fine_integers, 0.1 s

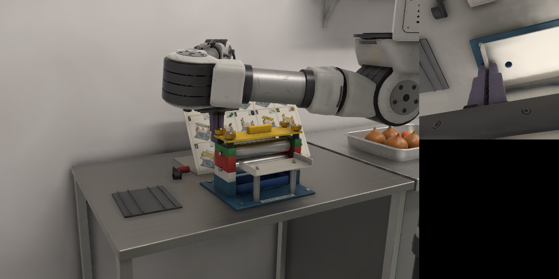R 641 -164 135, -1 1 -100, -64 -76 0, 3. Base. Camera 249 806 400, 38 -89 -25, -92 -39 0
64070,-16397,13530,-29480,10775,134,291,0,0,0

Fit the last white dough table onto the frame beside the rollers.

63970,-16310,11569,-29498,10777,122,0,-5,-9,-1
